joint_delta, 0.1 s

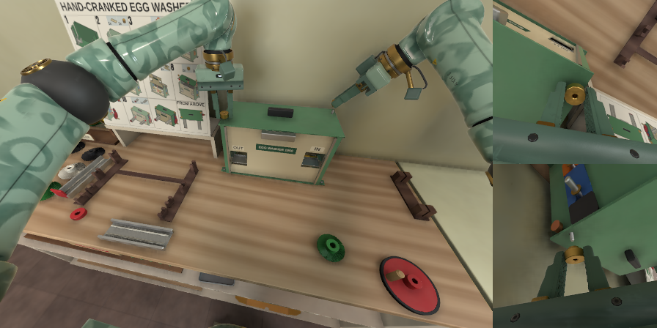R joints 101 21 -50 49 120 -109 -5, 713 -160 246, 25 53 -81, -91 41 0, 24. L joints 113 22 -80 65 143 -135 110, 618 161 224, 0 0 -100, -27 96 0, 25. Torso joints 220. Base. Head 11 45. Camera 199 15 455, 69 13 -71, 19 -98 0

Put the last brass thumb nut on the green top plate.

R499500501499499501498476 L499499501499497501498490 B500500500
